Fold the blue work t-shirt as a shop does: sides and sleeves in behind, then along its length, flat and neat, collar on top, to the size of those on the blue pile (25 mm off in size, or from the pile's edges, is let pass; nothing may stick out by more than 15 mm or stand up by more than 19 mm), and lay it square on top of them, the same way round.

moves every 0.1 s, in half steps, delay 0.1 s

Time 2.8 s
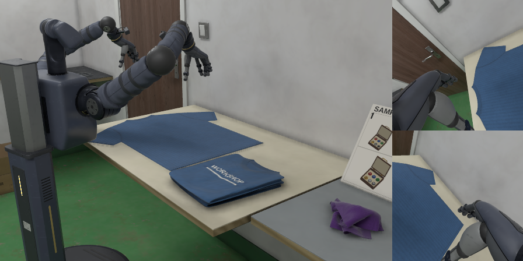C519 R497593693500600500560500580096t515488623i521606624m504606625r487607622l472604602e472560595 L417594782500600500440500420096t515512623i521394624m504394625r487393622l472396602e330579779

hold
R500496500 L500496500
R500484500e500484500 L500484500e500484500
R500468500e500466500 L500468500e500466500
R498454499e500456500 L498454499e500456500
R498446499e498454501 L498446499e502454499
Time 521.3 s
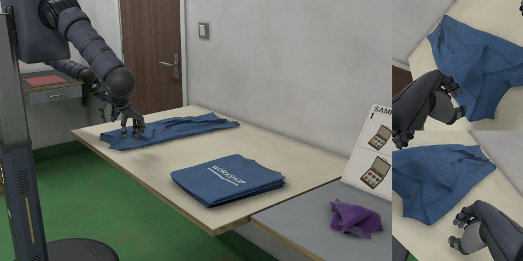C519 R426653684487598485565520573025t515527624i521567625m504567626r488567621l472569609e438579597 L394652737486599495408485463024t515473624i521434625m504434625r488433622l473431609e319582783

R464514537498502501500e488534541 L474516503498506507500
R462514537 L475518501498504507500
R471510531 L481514499497502505500
R485504514 L492506500499502502500
L498502501
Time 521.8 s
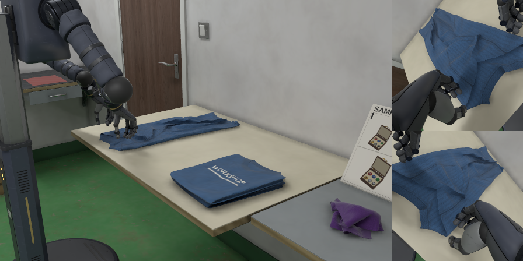C519 R418656692487598484566521573025t515527624i521567625m504567626r488567621l472569609e434586606 L388656737481598493408479467024t515473624i521434625m504434625r488433622l473431609e316581784

hold
hold
hold
R501510502 L501508502
R501518502 L501516502
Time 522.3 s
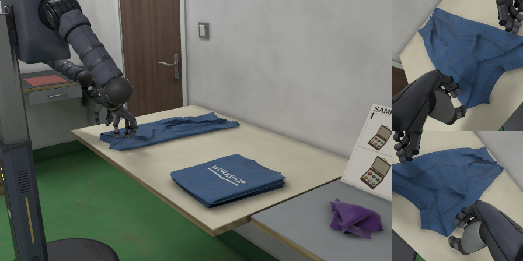C519 R418657692486598485566520573025t515527624i521567625m504567626r488567621l472569609e434587606 L388657738480598493408479467024t515473624i521434625m504434625r488433622l473431609e316581784

R500520500501502502500 L501520502
R500520500 L501520502
R501520502500500500500 L501520502e506502500
R501520502 L501518502
R501518502 L501518504
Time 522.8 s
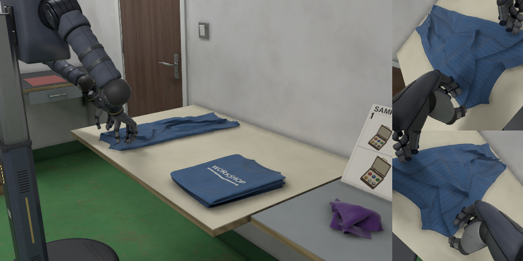C519 R418663692486598485566521572025t515527624i521567625m504567626r488567621l472569609e433588607 L389662738480598494408479467024t515473624i521434625m504434625r488433622l473431609e317582783

R500520500 L501520502
R500520500 L499520502
R500518500 L499518502
R500510500 L501510502
R500504500
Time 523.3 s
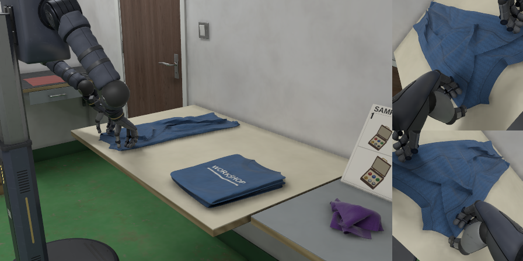C519 R418667692486598485566521572025t515527624i521567625m504567626r488567621l472569609e431589608 L388667739480598493408479467024t515473624i521434625m504434625r488433622l473431609e317584782

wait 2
L500500500
L500502500
R498502501 L500504500
L499504498
R500502500 L498504499
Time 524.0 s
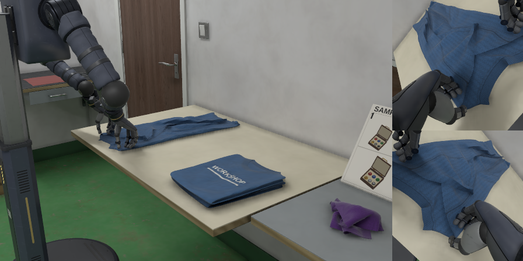C519 R418668693486598485566521572025t515527624i521567625m504567626r488567621l472569609e431590608 L389668739480598493408479467024t515473624i521434625m504434625r488433622l473431609e317584782

hold
R499502498 L498502501
R497502497 L498502499
R496502495 L496502499
R496500495m500499499 L493502498
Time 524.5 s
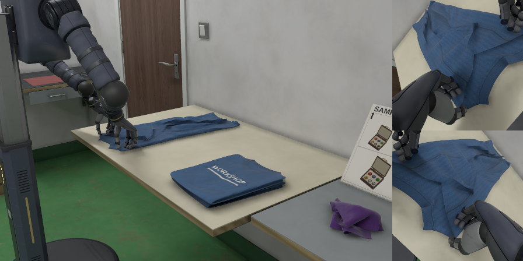C519 R418668692486598485566521572025t515527624i521567625m504567626r488567621l472569609e431590607 L388668739481598493408479467024t515473624i521434625m504434625r488433622l473431609e317584782

R496500493 L491502498
R496502493 L491502498
R496502495 L493502498
R496502493 L493502498m499500501
R496502493 L493502498
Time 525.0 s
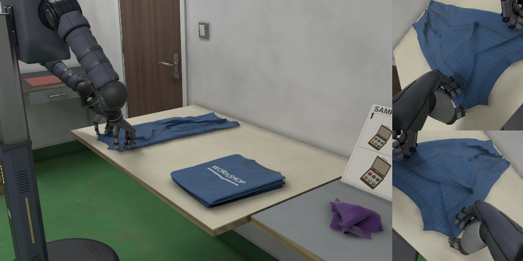C519 R417668690486598485566521572024t515527624i521566625m504566625r488567621l472569609e430589606 L386668738481598493408480467024t515473624i521434625m504434625r488433622l473431609e315584781

R496502493m500500501 L493502498i500500501
R496502493 L491502498
R496502493i501499500 L491502498
R496504493 L491504498
R496504493m500501500 L491504498
